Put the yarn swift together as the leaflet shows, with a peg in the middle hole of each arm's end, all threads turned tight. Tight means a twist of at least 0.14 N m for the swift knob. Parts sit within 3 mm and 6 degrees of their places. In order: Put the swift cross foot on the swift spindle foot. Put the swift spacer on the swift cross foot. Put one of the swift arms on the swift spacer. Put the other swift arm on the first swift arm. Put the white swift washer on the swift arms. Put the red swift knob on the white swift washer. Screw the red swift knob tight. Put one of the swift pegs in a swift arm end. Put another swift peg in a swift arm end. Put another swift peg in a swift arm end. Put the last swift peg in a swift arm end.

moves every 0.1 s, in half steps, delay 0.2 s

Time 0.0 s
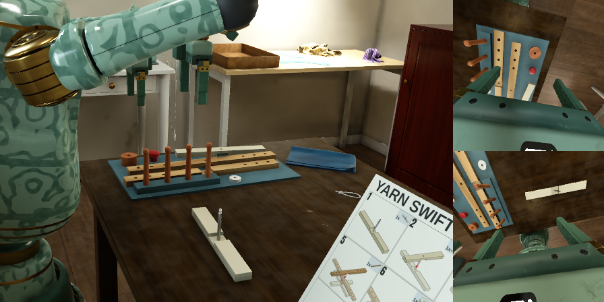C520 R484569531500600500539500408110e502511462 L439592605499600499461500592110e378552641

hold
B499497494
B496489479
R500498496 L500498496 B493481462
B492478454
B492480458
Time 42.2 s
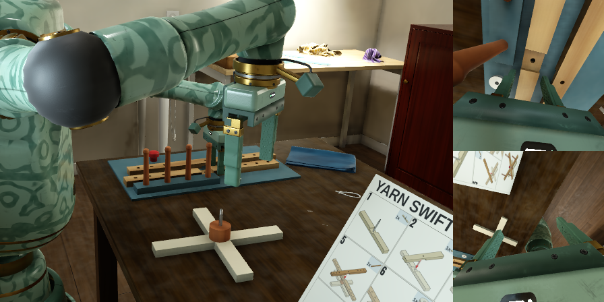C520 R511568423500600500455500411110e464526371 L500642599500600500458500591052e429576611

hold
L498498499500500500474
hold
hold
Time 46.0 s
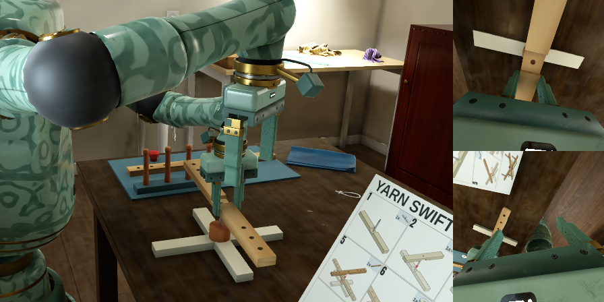C520 R512568423500600500455500411110e464526371 L506621492500600500594500534036e461578548

hold
L500502500
L501506502
L501508502
L501508502
L500510500500502500500
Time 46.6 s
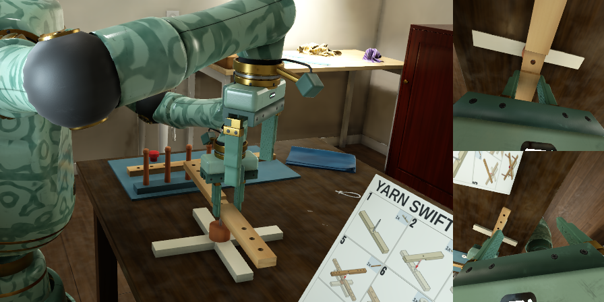C520 R512568423500600500455500411110e464526371 L506623493500600500594500534036e460579548

L498510499
L498510499
L500510500
L498510499
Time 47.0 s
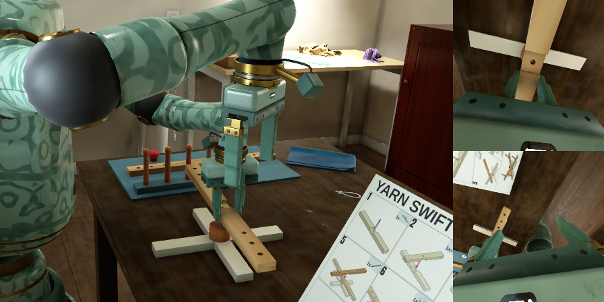C520 R512568423500600500455500411110e464526371 L506625493500600500594500534036e460580547

L500498500
hold
hold
L498498501
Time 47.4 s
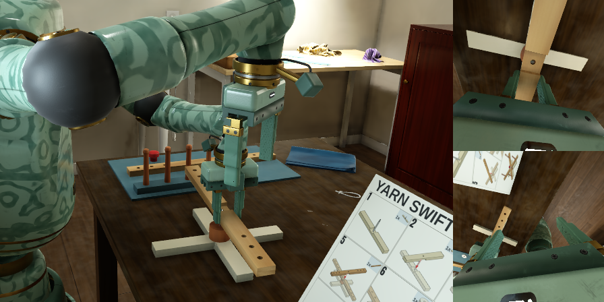C520 R512568423500600500455500411110e464526371 L507626493500600500594500534036e460580547

hold
hold
hold
hold
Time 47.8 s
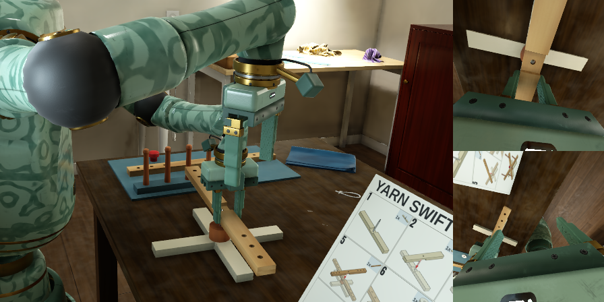C520 R512568423500600500455500411110e464526371 L506626493500600500594500534036e460580547

L498496499
hold
L498496501500498500500
L498500501
L498504501502498501500
L498508499
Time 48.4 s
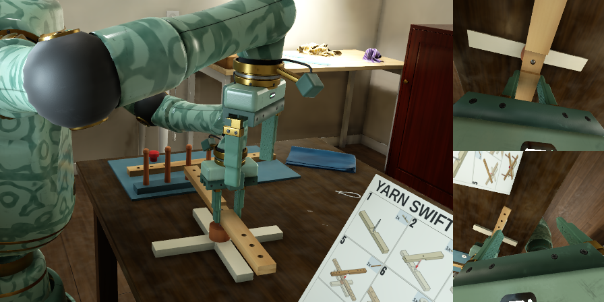C520 R512568423500600500455500411110e464526371 L506626493500600500594500535036e460580547

L500510500
L500510500
L498510499
L498508499
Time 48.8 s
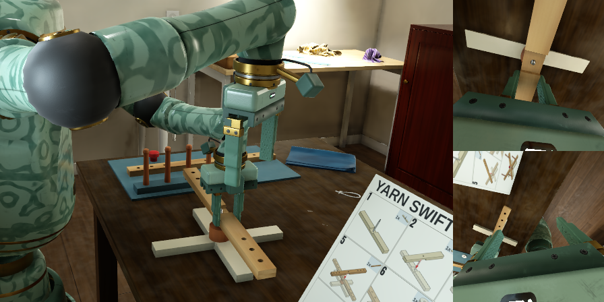C520 R512568423500600500455500411110e464526371 L506628493500600501594500535036e459581547

L499508502
L499510502
L498510499
L498510499
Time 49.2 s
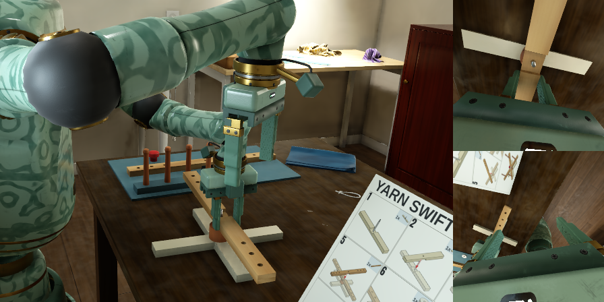C520 R512568423500600500455500411110e464526371 L506631493500600501594500535036e458582546

L500508500
L499506502
hold
hold
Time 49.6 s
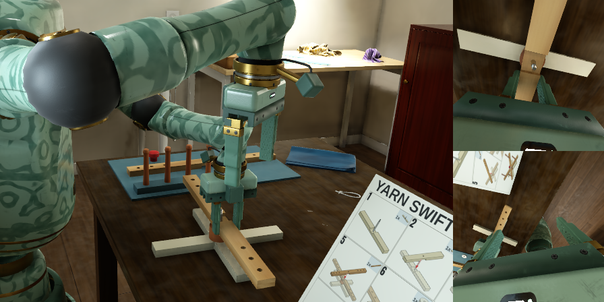C520 R512568423500600500455500411110e464526371 L506633493500600501594500535036e458582546

L498500499500500500516
hold
hold
hold
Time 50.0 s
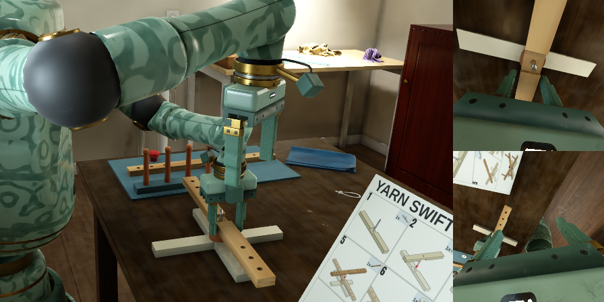C520 R512568423500600500455500411110e464526371 L506633493500600501594500535052e458583546

hold
hold
L503476505
L506452514500502500500
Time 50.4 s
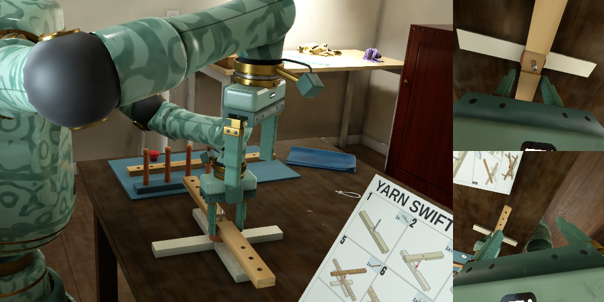C520 R512568423500600500455500411110e464526371 L506633493500600501594500535052e458583546

L517436536500508500500
L525436561500514500500
L534450586500520500500
L540472604500528500500
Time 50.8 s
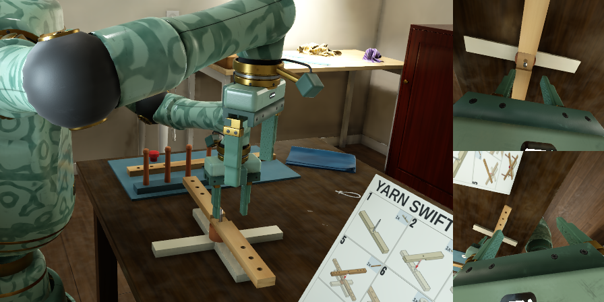C520 R512568423500600500455500411110e464526371 L510621500500600500595499530052e461578553

L538488616499534502500
L533496621500538500500
L524498623500542500500e483508562
L513500624500546500500
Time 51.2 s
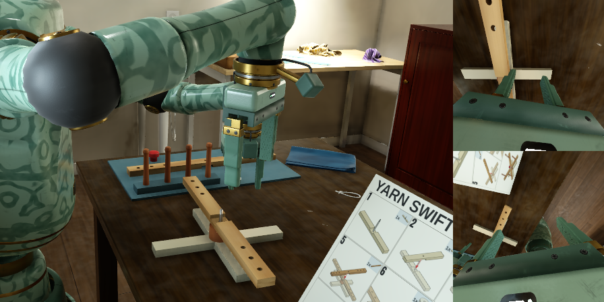C520 R512568423500600500455500411110e464526371 L518618524500600500600500506052e461576567

L503504623502550501500
L493506623502552499500
L481510621500554500500
L470512623500554500500
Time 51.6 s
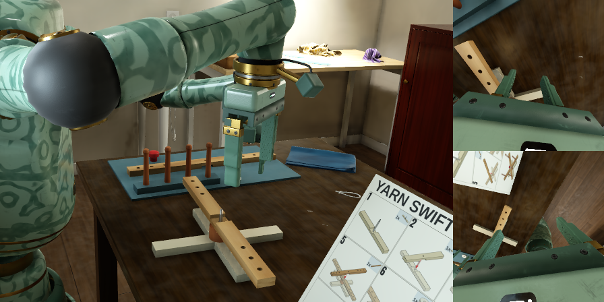C520 R512568423500600500455500411110e464526371 L519618550500600500596500470052e455578581

L461514618502552501500e445520564
L453516611502550501500
L442520606500548500500
L434522602500544500500
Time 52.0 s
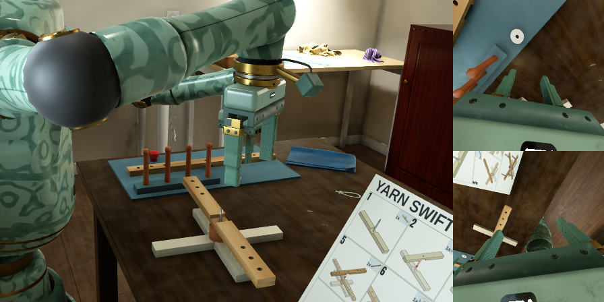C520 R512568423500600500455500411110e464526371 L511621576500600500577500436052e443582595

L427524598502538501500
L422524593502534501500e416516547
L423528584500530500500e415516539
L425532575499524502500e419510531
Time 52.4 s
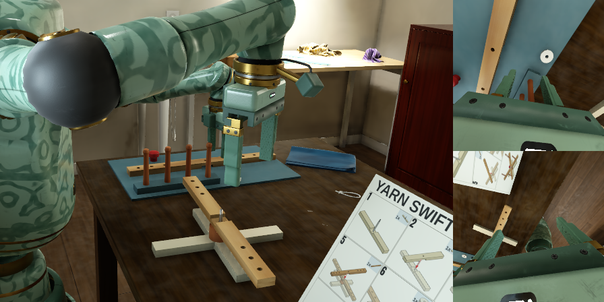C520 R511568423500600500455500411110e464526371 L496626597501600500555500417052e426585607

L441528554499516502500
L462520533500510500500
L481510516
hold
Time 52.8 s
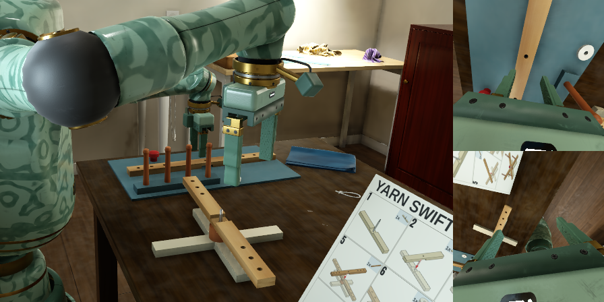C520 R511568423500600500455500411110e464526371 L484632609500600499543499410052e412587612

hold
hold
L498522501502502501500
L497544503
L499548504501502502500
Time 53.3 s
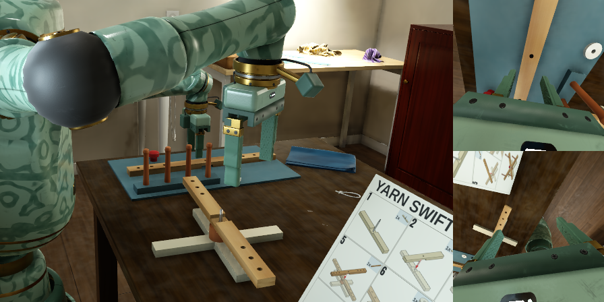C520 R511568423500600500455500411110e464526371 L483633610500600499543499410052e411587612

L499540502
L500524500
L498506499501500498500
hold
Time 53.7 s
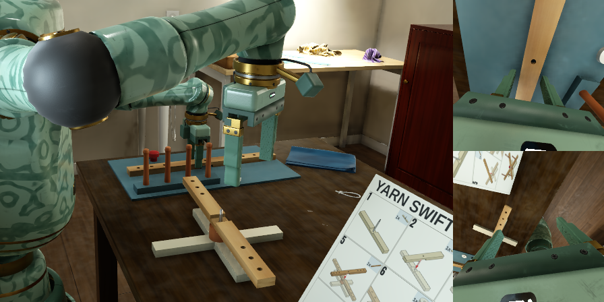C520 R512568423500600500455500411110e464526371 L483643610499600500541501409052e411591609

hold
L500500500500500500475
hold
hold
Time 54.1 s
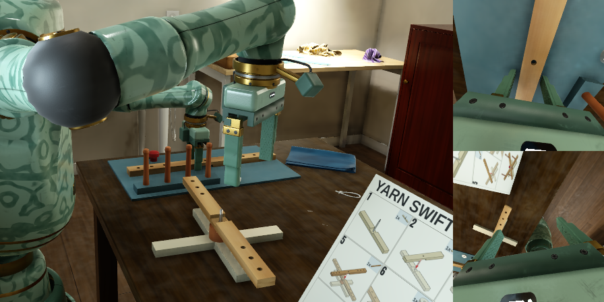C520 R511568423500600500455500411110e464526371 L483643610500600501541501409052e411591609

hold
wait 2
L500474500
L501448498
L503414497
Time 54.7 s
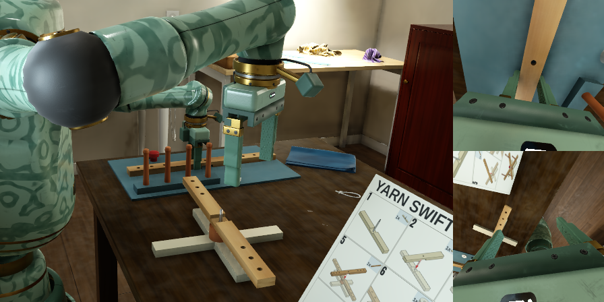C520 R512568423500600500455500411110e464526371 L483643610499600500541501409036e411590610

L504392487
L512386464
L521396439
L528416414500502500500
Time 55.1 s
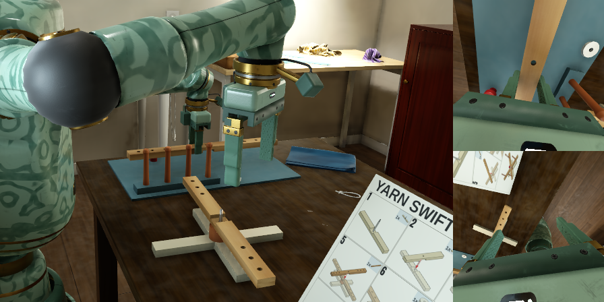C520 R511568423500600500455500411110e464526371 L483624608500600501542501409036e414581616

L533436397e566470487
L531452386498504499500e571480474
L531462382
L527470379499504498500
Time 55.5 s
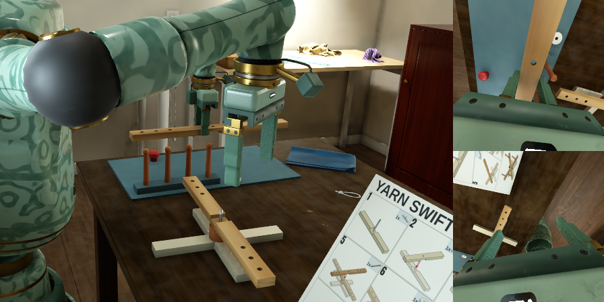C520 R512568423500600500455500411110e464526371 L489608589499600501541501409036e428573614

L524478376
L518486374
L516494376498504499500e566498435
L511502377e560508427
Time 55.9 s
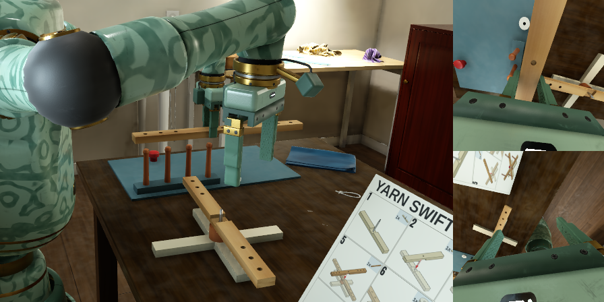C520 R512568423500600500455500411110e464526371 L495603563500600501539501408036e443569605

L507510375500504500500e555510422
L504518374501504498500e548514418
L499524377499504498500e539520413
L496532381e527528410
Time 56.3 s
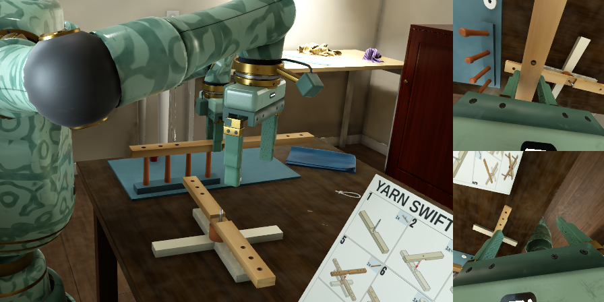C520 R512568423500600500455500411110e464526371 L497605537499600501537501407036e455570588

L493538384498502499500e519532408
L489548389e507540408
L489554404499502498500
L491546429
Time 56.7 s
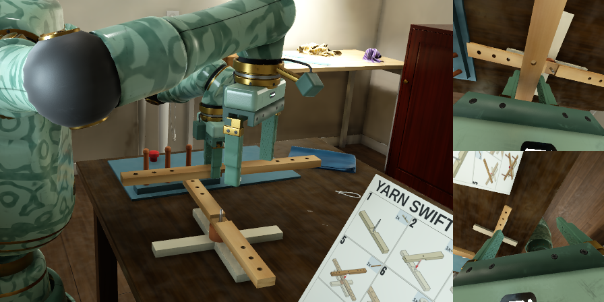C520 R512568423500600500455500411110e464526371 L496612511499600501535501407036e460577568

L493534457
L497516481
hold
hold
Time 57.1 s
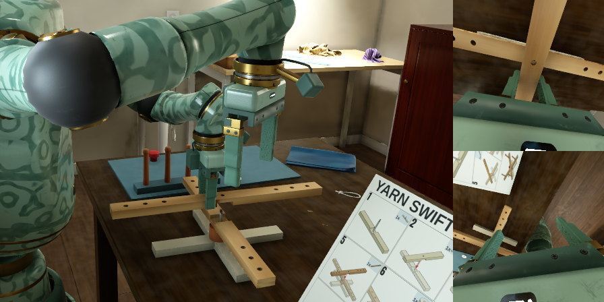C520 R512568423500600500455500411110e464526371 L495621498500600500535500406036e459581559

hold
L500502500
L498506499
L498508499
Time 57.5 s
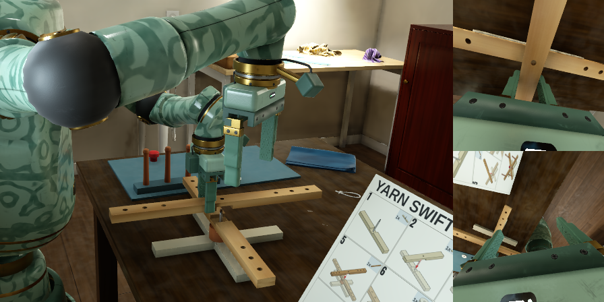C520 R512568423500600500455500411110e464526371 L495622498500600500535500406036e458582558

L498510501
L498510501
L498510499
L498510499
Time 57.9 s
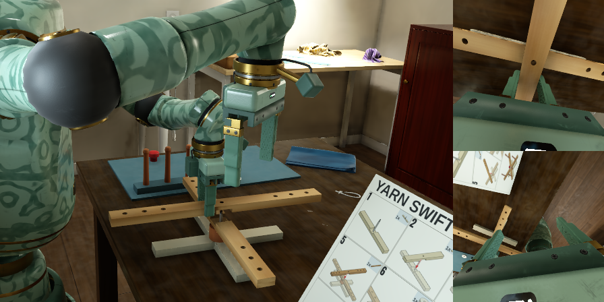C520 R512568423500600500455500411110e464526371 L495624498500600500535500406036e457583558

L498510499
L498510501
L500510500
L500508500
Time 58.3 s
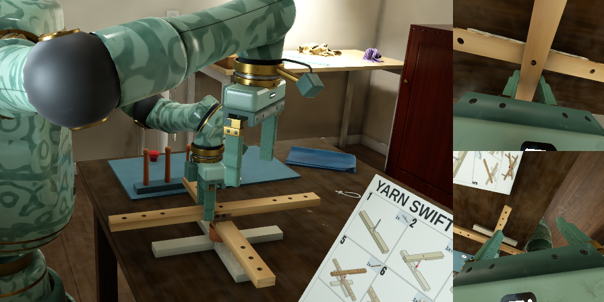C520 R512568423500600500455500411110e464526371 L494627498500600500535500406036e456585558

L500508500
L499508502
L498510499
L498510499
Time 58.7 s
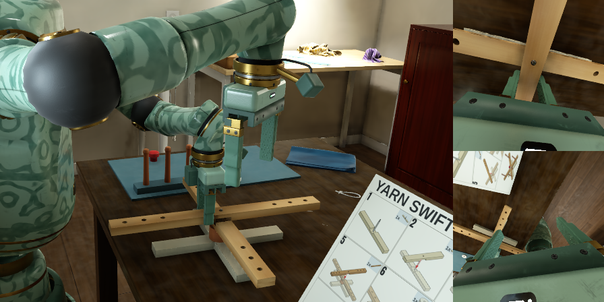C520 R512568423500600500455500411110e464526371 L494629498500600500535500406036e455586557

L498510499
L498510499
L498510499
L498508499
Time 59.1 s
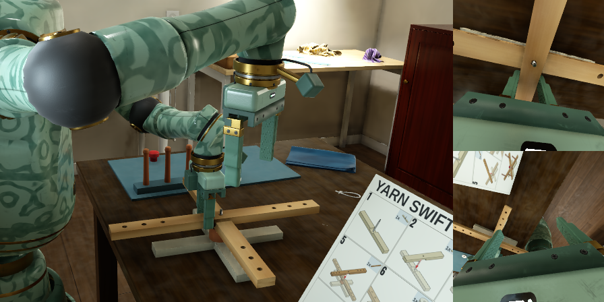C520 R512568423500600500455500411110e464526371 L494632498500600500535500406036e454588557

hold
hold
L498500499500502500512
hold
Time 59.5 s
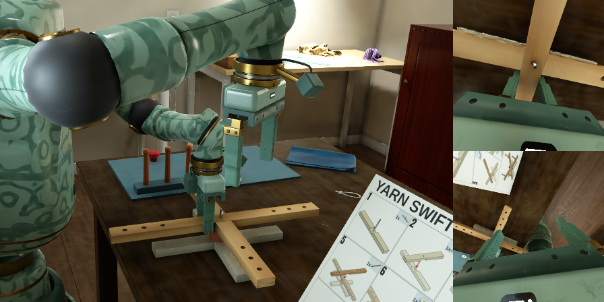C520 R512568423500600500455500411110e464526371 L494633498500600500535500406036e454589557

hold
L499500502
Le497506497
hold
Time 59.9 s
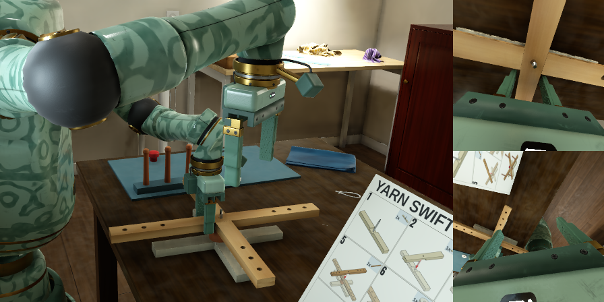C520 R512568423500600500455500411110e464526371 L494633498500600500534500406048e454589557

hold
L500494500
L499474502
L502450509
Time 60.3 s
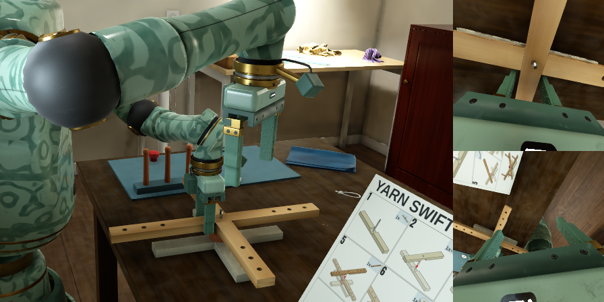C520 R512568423500600500455500411110e464526371 L494633498500600500534500406048e453589556

L506434531
L512432555500498500500
L519452590
L524476617e486488581
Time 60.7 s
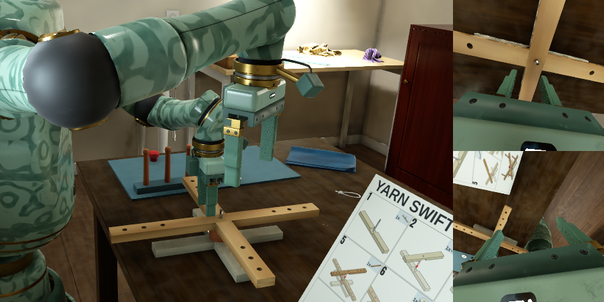C520 R512568423500600500455500411110e464526371 L496621504501600500534499406048e458582563

L525494627501498502500e474502580
L525504627e470504573
L525510627502496501500e465508567
L526512630500496500500e462508556
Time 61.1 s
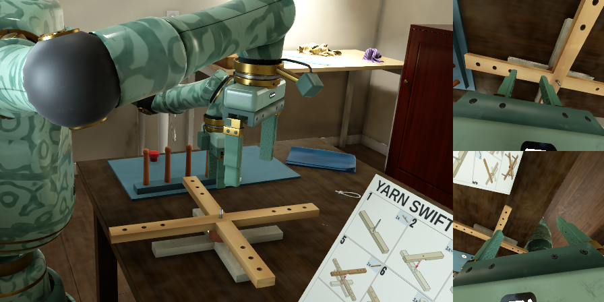C520 R511568423500600500455500411110e464526371 L501618529500600500535500406048e453581580

L524520629e462510548
L524524625502498501500e467510537
L524530623
L526532623502496499500
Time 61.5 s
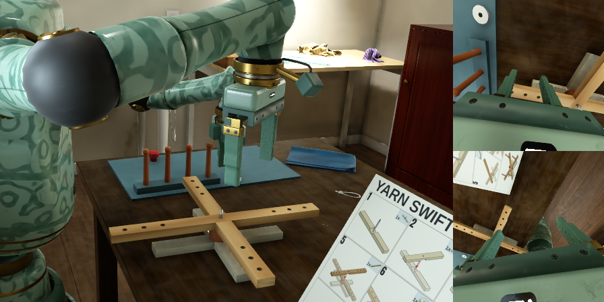C520 R511568423500600500455500411110e464526371 L507622557499600499537500407048e445583591

L523540618
L520544607
L516540579
L509530550
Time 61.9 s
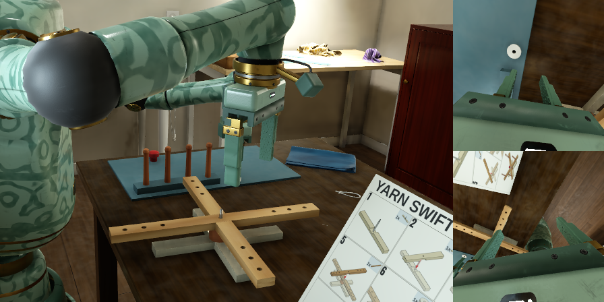C520 R511568423500600500455500411110e464526371 L512630581499600500539500408048e442584594

L504514524
L502504507
hold
hold
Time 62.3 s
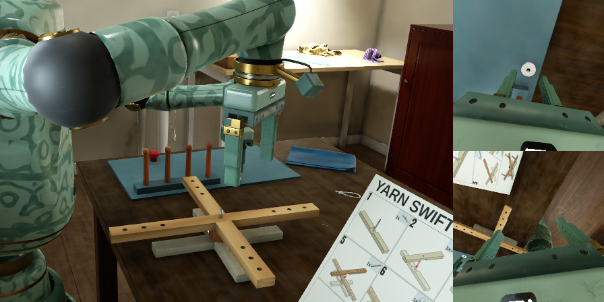C520 R511568423500600500455500411110e464526371 L513634589500600500539500408048e442584595

L500518500
L499536502
L499540502498500499500
L500534500
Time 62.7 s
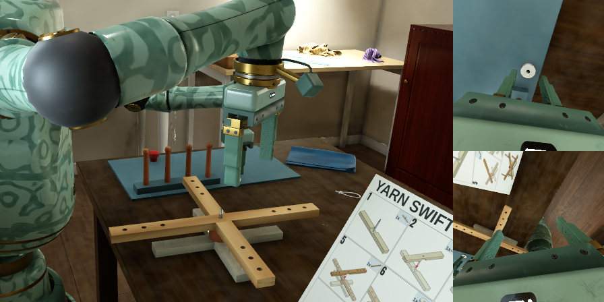C520 R511568423500600500455500411110e464526371 L513638589500600500539500408048e441585594

L501520498
hold
hold
hold
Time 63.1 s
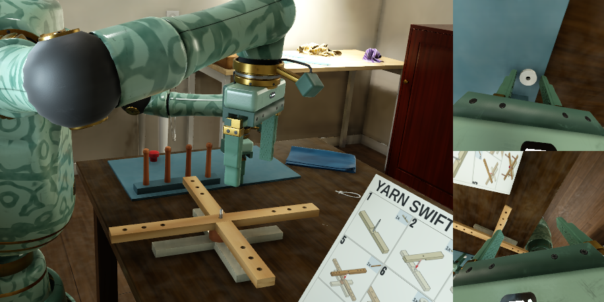C520 R512568423500600500455500411110e464526371 L514643589500600500539500408048e441586592

L499498502500500500475
hold
hold
L498500499
hold
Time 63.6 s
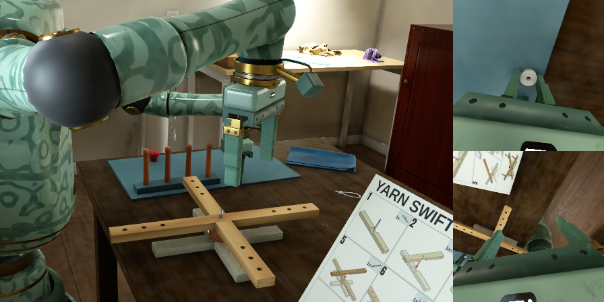C520 R512568423500600500455500411110e464526371 L514643589500600500539500408032e441586592

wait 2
L499478496
L498456485
L496440462
L491440435
L490452408
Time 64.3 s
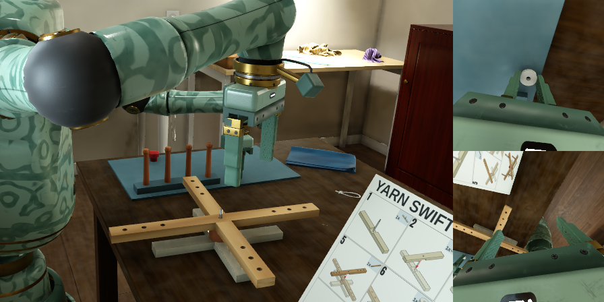C520 R512568423500600500455500411110e464526371 L513637586501600500539500408032e441585594

L487468390
L487476382
L485480380e524506457
L486480380
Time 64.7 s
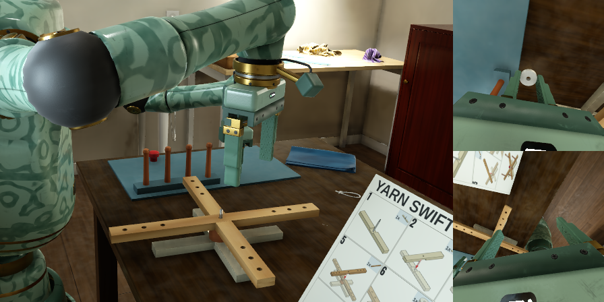C520 R512568423500600500455500411110e464526371 L511628567501600500539500408032e444586589

L486480380500498500500
L487480380
L487480382
L485480382e533490434
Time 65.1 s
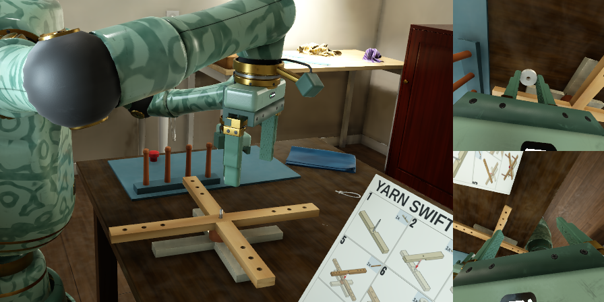C520 R512568423500600500455500411110e464526371 L508624541501600500540500408032e451585579

L485482382e530490427
L486486386e525490424
L487492397
L490502423
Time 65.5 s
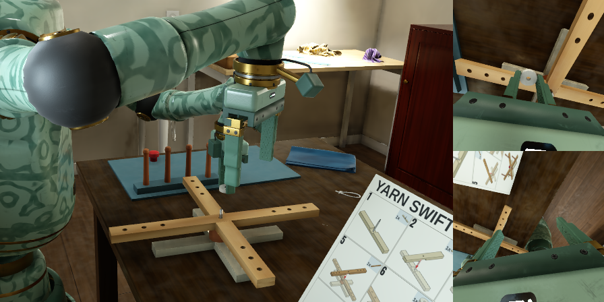C520 R512568423500600500455500411110e464526371 L505620516500600500540500408032e457582564

L493508450
L496508476
hold
hold
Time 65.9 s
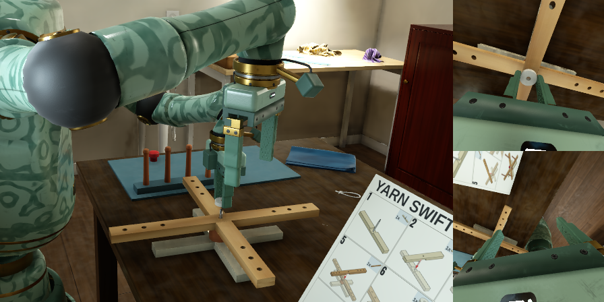C520 R512568423500600500455500411110e464526371 L503621501500600500540500408032e459582555

hold
hold
hold
L498504501
L498508501
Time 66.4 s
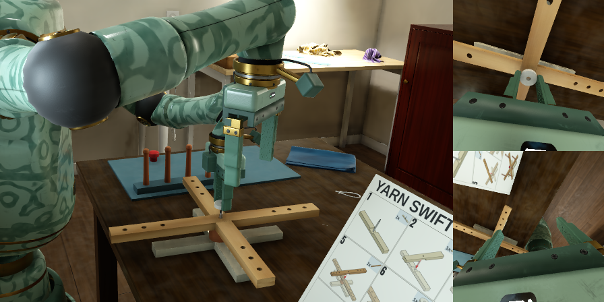C520 R512568423500600500455500411110e464526371 L504621501500600500540500408032e458582555

L498510501
L500510500
L500510500
L498510499
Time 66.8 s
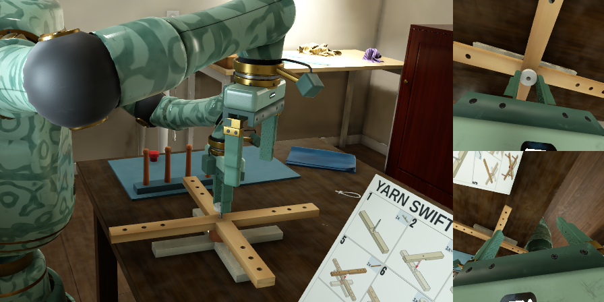C520 R512568423500600500455500411110e464526371 L503624501500600500540500408032e458583555

L498510501
L498510501
L500510500
L500512500
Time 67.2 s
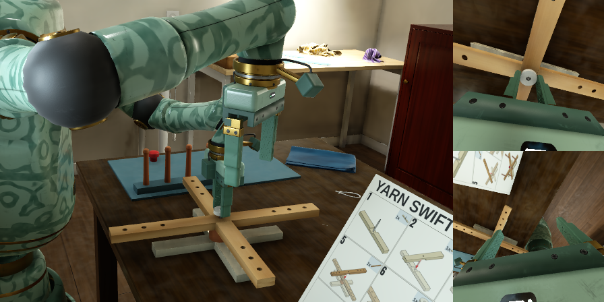C520 R512568423500600500455500411110e464526371 L503626501500600500540500408032e457585555

L498510499
L498508499
L500504500
hold
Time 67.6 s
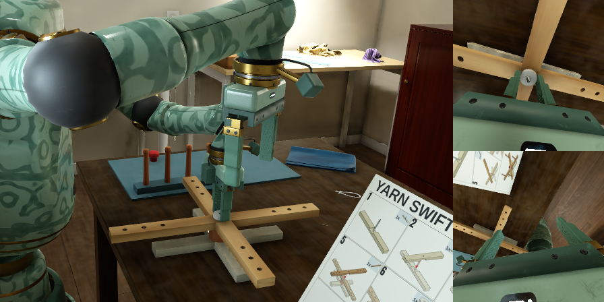C520 R512568423500600500455500411110e464526371 L503628501500600500540500408032e456586554

hold
L498500499500500500516
hold
hold
